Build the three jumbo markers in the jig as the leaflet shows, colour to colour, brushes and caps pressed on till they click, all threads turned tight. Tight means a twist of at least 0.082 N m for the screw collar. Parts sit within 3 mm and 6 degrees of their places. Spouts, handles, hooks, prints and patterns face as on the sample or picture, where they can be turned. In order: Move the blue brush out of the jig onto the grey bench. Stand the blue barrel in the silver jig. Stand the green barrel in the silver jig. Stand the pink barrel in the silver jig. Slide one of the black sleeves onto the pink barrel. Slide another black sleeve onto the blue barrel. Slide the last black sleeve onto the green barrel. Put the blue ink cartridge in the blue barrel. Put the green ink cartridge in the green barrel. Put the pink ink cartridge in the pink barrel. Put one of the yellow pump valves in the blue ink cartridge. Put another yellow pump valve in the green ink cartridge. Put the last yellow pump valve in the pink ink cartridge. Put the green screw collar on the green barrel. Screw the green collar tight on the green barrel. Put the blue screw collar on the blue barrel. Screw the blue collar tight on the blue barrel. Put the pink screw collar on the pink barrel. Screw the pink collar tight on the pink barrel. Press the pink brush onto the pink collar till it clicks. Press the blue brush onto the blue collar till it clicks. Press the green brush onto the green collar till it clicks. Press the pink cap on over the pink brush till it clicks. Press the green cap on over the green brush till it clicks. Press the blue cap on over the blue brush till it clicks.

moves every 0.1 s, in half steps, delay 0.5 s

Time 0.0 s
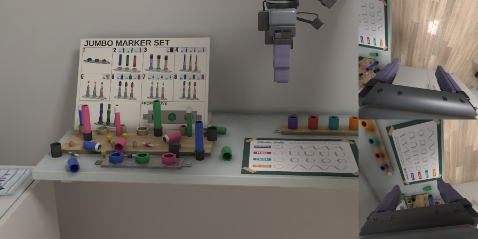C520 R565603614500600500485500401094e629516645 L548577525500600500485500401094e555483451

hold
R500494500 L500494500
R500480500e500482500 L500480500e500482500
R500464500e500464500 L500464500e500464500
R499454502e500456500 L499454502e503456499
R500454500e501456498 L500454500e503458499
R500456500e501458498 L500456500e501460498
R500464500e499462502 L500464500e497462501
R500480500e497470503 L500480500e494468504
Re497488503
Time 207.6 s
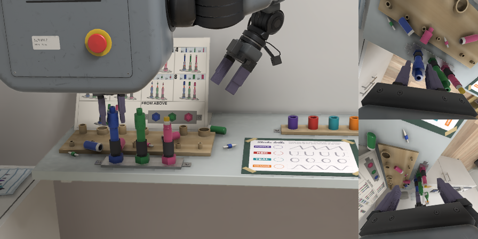C520 R525610620442579481532500405094e584523565 L452628607501600501595499530039e388525620

L500500500500434500483e504478500
L500500500500464500500
L500500500500488500500
hold
hold
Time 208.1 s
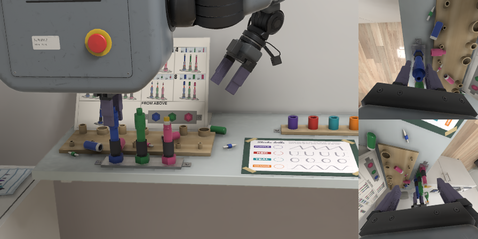C520 R525610620442579481532500405094e584523565 L452628607500600500526500596039e386531620

hold
L500500500500500500492
hold
hold
L500500500500522500500
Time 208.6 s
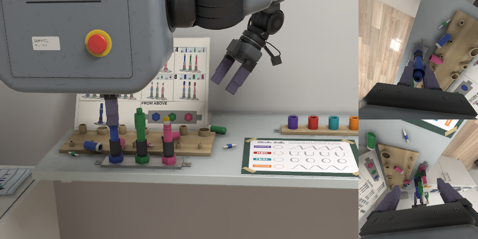C520 R525610620442579481532500405094e584523564 L452628607500600500494500600028e387528620

L500500500500548500500
L500502500500574500500e507484499
L500502500500596500500
L500502500500606500500
L500502500500608500500e510476498
L501502498500608500500
L501502498500606500500
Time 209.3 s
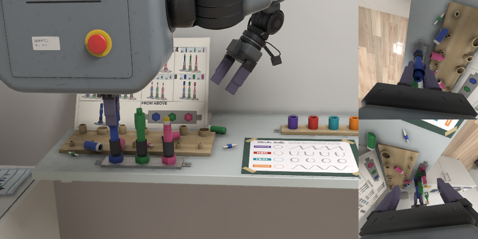C520 R525610620442579481532500405094e584523564 L452628607500600500520500598027e387528620

L501502498500608500500e512478497
L501502498500608500500
L501502498500606500500
L501502498498608499500e513478495
L501502498498608499500
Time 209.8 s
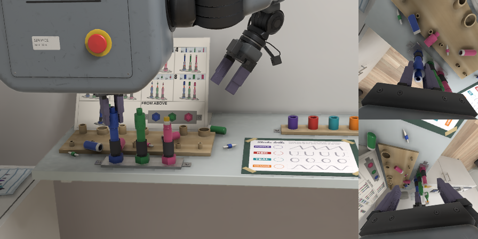C520 R525610620442579481532500405094e584523565 L452628607500600500594500535027e390522619

L501502498498608499500
L501502498500608500500e514476493
L501502498500608500500
L501500498498606499500
L501502498498608499500e517476492
